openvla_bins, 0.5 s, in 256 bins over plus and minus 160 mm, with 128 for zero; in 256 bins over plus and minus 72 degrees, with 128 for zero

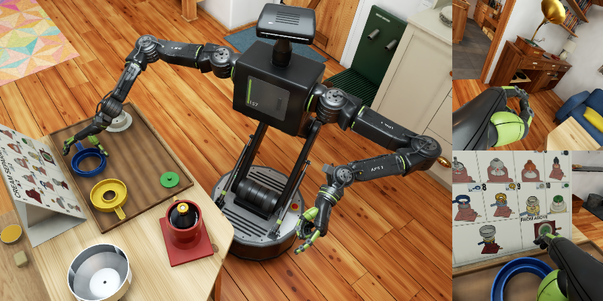R -538 24 1445, -5 94 34, -100 -4 -1, 96, tips 15 -33 110, 21 126 110, 4 126 112, -12 127 108, -30 122 87. L 180 230 1052, -89 43 16, -24 -74 62, 0, tips 32 -78 94, 29 -110 121, 6 -40 64, -10 -37 59, -22 -38 54. Base. Camera 1965, 3 -65 -76

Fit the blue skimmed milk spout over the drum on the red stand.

128 129 128 128 128 128 255 128 128 128 128 128 128 128 128 128 128 128 128 128 128 128 128 129 128 128 128 128 0 128 128 128 128 128 128 128 128 128 128 128 128 128 128 128 128 128 128
